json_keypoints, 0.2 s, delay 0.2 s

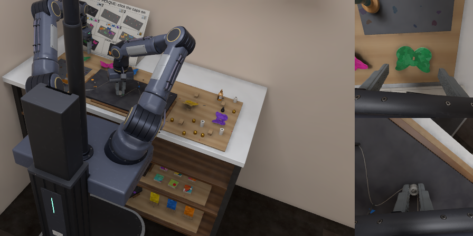R 391 53 901, 0 0 -100, -64 77 0, 16. L 607 394 920, 0 0 -100, 14 99 0, 95. Base. Camera -795 -530 1905, 74 18 -65, 34 -93 13
{"right": {"points": [390.5, 53.4, 1020.7, 402.2, 39.5, 900.7, 379.0, 67.4, 900.7]}, "left": {"points": [606.5, 393.5, 1039.6, 614.9, 450.7, 919.8, 599.2, 337.2, 919.3]}, "base": [0.0, 0.0, 0.000]}

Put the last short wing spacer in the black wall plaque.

{"right": {"points": [389.9, 53.5, 1012.3, 400.6, 41.1, 892.3, 379.5, 66.4, 892.3]}, "left": {"points": [606.4, 393.4, 1039.6, 614.8, 450.7, 919.9, 599.1, 337.2, 919.4]}}
